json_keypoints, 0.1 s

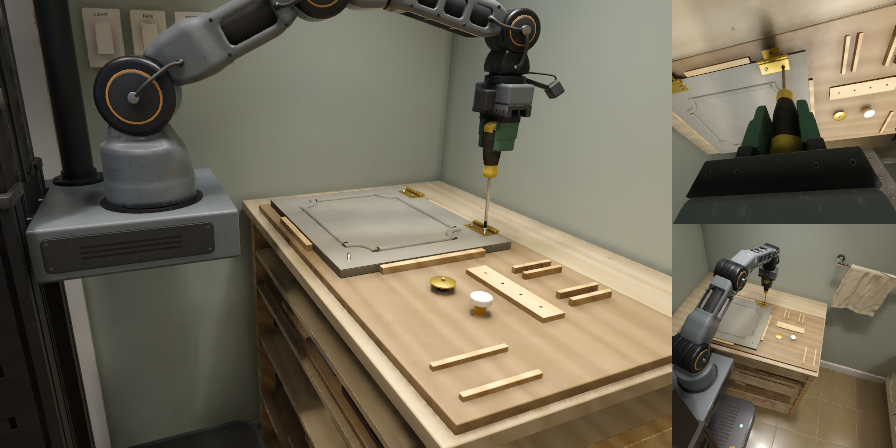R 653 -108 209, -1 0 -100, -1 -100 0, 32. Base. Camera 50 -822 362, 36 87 -33, 93 -37 1
{"arm": {"points": [654.9, -108.7, 329.1, 653.4, -82.2, 209.3, 653.1, -134.2, 209.0]}, "base": [0.0, 0.0, 0.000]}

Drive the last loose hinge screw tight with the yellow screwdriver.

{"arm": {"points": [655.1, -108.1, 331.1, 650.0, -98.0, 211.1, 656.6, -118.2, 211.0]}}
